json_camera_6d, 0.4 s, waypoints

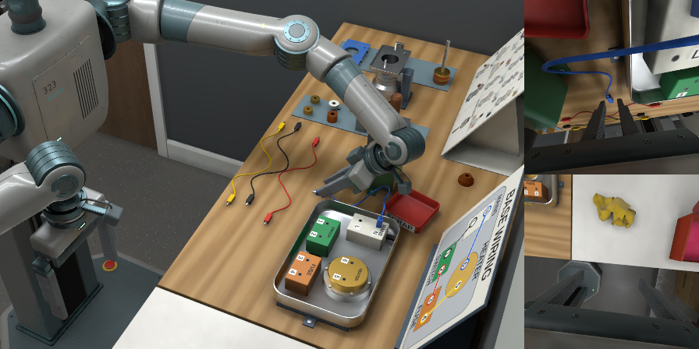R -300 182 1240, 0 73 69, -46 61 -64, 128. L 153 30 1728, -56 34 75, -48 61 -63, 27. Base. Camera 1245, 0 -73 -69
{"right": {"position": [-0.300, 0.182, 1.240], "rotation": [0.886, 0.318, -0.339, -0.465, 0.611, -0.641], "gripper": 0.128}, "left": {"position": [0.153, 0.030, 1.728], "rotation": [0.676, 0.717, 0.174, -0.480, 0.607, -0.633], "gripper": 0.027}, "base": [0.000, 0.000, 0.000]}

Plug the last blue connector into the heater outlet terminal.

{"right": {"position": [-0.300, 0.182, 1.241], "rotation": [0.886, 0.318, -0.339, -0.465, 0.610, -0.642], "gripper": 0.128}, "left": {"position": [0.145, 0.039, 1.743], "rotation": [0.699, 0.696, 0.166, -0.457, 0.613, -0.644], "gripper": 0.027}, "base": [0.000, 0.000, 0.000]}
